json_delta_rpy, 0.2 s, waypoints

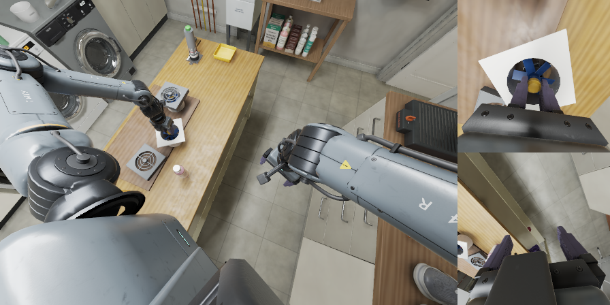R 392 11 350, 0 0 -100, 0 -100 0, 94. L 238 553 103, 0 -1 -100, 52 -85 1, 26. Base. Camera 198 39 857, 24 24 -94, 72 -70 0

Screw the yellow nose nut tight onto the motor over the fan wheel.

{"right": {"position": {"x": 0.0, "y": -0.1, "z": 0.0}}, "left": {"position": {"x": 0.1, "y": -0.3, "z": -2.0}, "rotation": {"roll": 0.6, "pitch": 0.0, "yaw": -50.8}, "grip": 0.01}, "base": {"forward": -0.1, "left": 0.0, "turn_left": 0.0}}
